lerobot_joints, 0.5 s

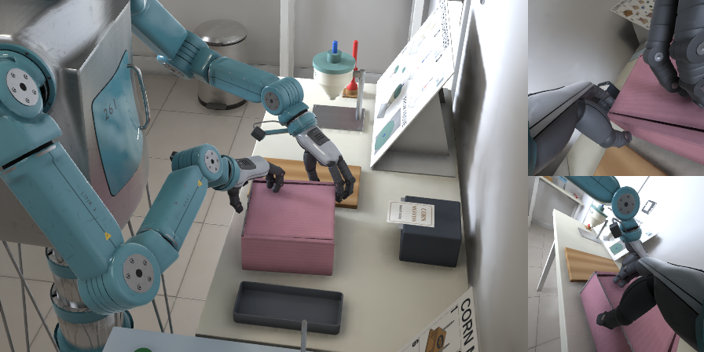R joints 36 18 -77 110 6 -54 48, 349 98 906, 9 28 -96, 71 65 26, 68, tips 15 6 125, 21 88 126, 4 89 125. L joints 21 36 -36 99 43 -40 -5, 495 160 883, 21 -15 -97, -77 59 -26, 45, tips 15 -17 124, 21 -76 125, 4 -77 125. Torso joints 391. Base. Camera 518 -1046 1785, -11 81 -58, 99 13 0
{"right_j1.pos": 36.0, "right_j2.pos": 18.0, "right_j3.pos": -76.9, "right_j4.pos": 110.3, "right_j5.pos": 6.1, "right_j6.pos": -54.2, "right_j7.pos": 47.6, "right_grip.pos": 70, "right_thumb_x.pos": 14.9, "right_thumb_y.pos": 5.9, "right_thumb_z.pos": 124.6, "right_index_x.pos": 21.2, "right_index_y.pos": 87.8, "right_index_z.pos": 125.7, "right_middle_x.pos": 4.0, "right_middle_y.pos": 89.2, "right_middle_z.pos": 124.9, "left_j1.pos": 21.3, "left_j2.pos": 36.2, "left_j3.pos": -35.8, "left_j4.pos": 99.2, "left_j5.pos": 43.0, "left_j6.pos": -40.1, "left_j7.pos": -5.2, "left_grip.pos": 47, "left_thumb_x.pos": 14.7, "left_thumb_y.pos": -16.6, "left_thumb_z.pos": 124.2, "left_index_x.pos": 20.7, "left_index_y.pos": -75.9, "left_index_z.pos": 125.5, "left_middle_x.pos": 4.2, "left_middle_y.pos": -77.0, "left_middle_z.pos": 125.0, "t1.pos": 391.2, "forward.pos": 0.0, "left.pos": 0.0, "turn_left.pos": 0.0}

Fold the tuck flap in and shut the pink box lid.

{"right_j1.pos": 36.6, "right_j2.pos": 18.1, "right_j3.pos": -76.6, "right_j4.pos": 112.1, "right_j5.pos": 7.0, "right_j6.pos": -56.1, "right_j7.pos": 47.2, "right_grip.pos": 55, "right_thumb_x.pos": 14.9, "right_thumb_y.pos": 14.4, "right_thumb_z.pos": 124.6, "right_index_x.pos": 21.2, "right_index_y.pos": 76.8, "right_index_z.pos": 125.2, "right_middle_x.pos": 4.2, "right_middle_y.pos": 79.4, "right_middle_z.pos": 125.1, "left_j1.pos": 22.8, "left_j2.pos": 37.0, "left_j3.pos": -35.8, "left_j4.pos": 98.7, "left_j5.pos": 45.1, "left_j6.pos": -40.7, "left_j7.pos": -6.0, "left_grip.pos": 44, "left_thumb_x.pos": 15.2, "left_thumb_y.pos": -20.7, "left_thumb_z.pos": 123.7, "left_index_x.pos": 20.9, "left_index_y.pos": -73.4, "left_index_z.pos": 125.0, "left_middle_x.pos": 4.2, "left_middle_y.pos": -75.9, "left_middle_z.pos": 125.0, "t1.pos": 391.1, "forward.pos": 0.0, "left.pos": 0.0, "turn_left.pos": 0.0}
